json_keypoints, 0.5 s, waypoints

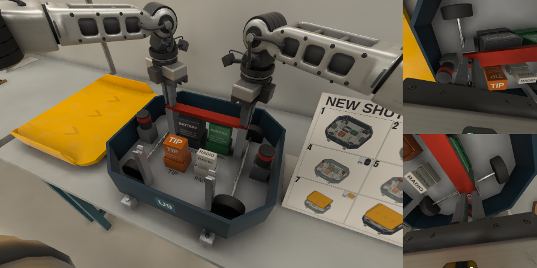R 504 45 170, -1 0 -100, 95 -31 -1, 9. L 515 270 170, 0 0 -100, -39 -92 0, 9. Base. Head 20 45. Camera 116 28 487, 67 24 -71, 34 -94 0
{"right": {"points": [505.2, 45.3, 289.5, 490.5, 49.3, 169.7, 517.9, 40.3, 169.5]}, "left": {"points": [514.8, 269.5, 289.8, 509.0, 256.5, 169.8, 520.2, 283.2, 169.9]}, "base": [0.0, 0.0, 0.000], "head": [0.349, 0.784]}

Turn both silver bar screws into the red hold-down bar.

{"right": {"points": [505.3, 45.7, 289.5, 503.8, 55.3, 169.5, 505.6, 35.4, 169.6]}, "left": {"points": [514.8, 269.3, 290.8, 505.0, 269.0, 170.8, 525.0, 269.2, 170.8]}}
